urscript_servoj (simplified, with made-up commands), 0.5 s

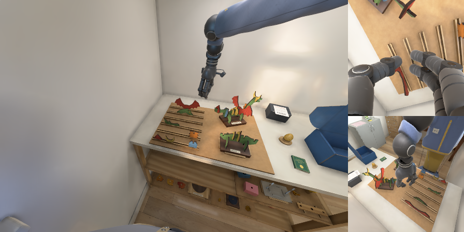R joints 126 9 -124 87 -65 38 7, 829 23 211, -1 1 -100, -92 39 1, 14, tips 0 -19 177, 15 17 178, -15 18 178. Torso joints 574. Base. Camera 139 22 580, 73 23 -64, 29 -96 0
servoj([2.2067, 0.1640, -2.1687, 1.5105, -1.1274, 0.6565, 0.1292])
rq_move(231)
set_thumb([0.000, -0.019, 0.177])
set_index([0.015, 0.017, 0.178])
set_middle([-0.015, 0.018, 0.178])
set_torso([0.574])
set_base([0.000, 0.000, 0.0000])

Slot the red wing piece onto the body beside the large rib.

servoj([2.1459, 0.0028, -2.2622, 1.3019, -1.0378, 0.7193, -0.2264])
rq_move(230)
set_index([0.015, 0.018, 0.178])
set_base([0.000, 0.000, 0.0005])
